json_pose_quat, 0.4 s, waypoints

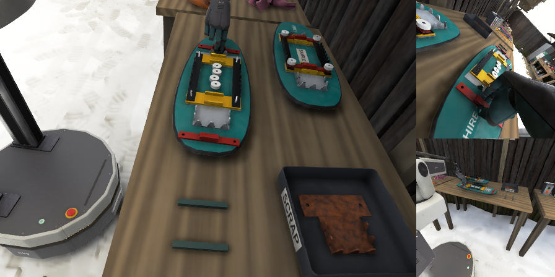R 708 192 904, 0 0 -100, 4 -100 0, 11, tips 16 35 121, 23 62 123, 6 60 123, -8 31 77, -18 32 69. Base. Camera 705 -640 1338, 1 68 -73, 99 10 10
{"arm": {"position": [0.708, 0.192, 0.904], "rotation": [0.000, 1.000, 0.021, -0.002], "gripper": 0.011, "thumb": [0.016, 0.035, 0.121], "index": [0.023, 0.062, 0.123], "middle": [0.006, 0.060, 0.123], "ring": [-0.008, 0.031, 0.077], "little": [-0.018, 0.032, 0.069]}, "base": [0.000, 0.000, 0.000]}

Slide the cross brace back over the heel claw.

{"arm": {"position": [0.708, 0.192, 0.905], "gripper": 0.000, "thumb": [0.016, 0.044, 0.118], "index": [0.023, 0.057, 0.122], "middle": [0.006, 0.053, 0.121], "ring": [-0.008, 0.029, 0.072], "little": [-0.016, 0.030, 0.062]}}
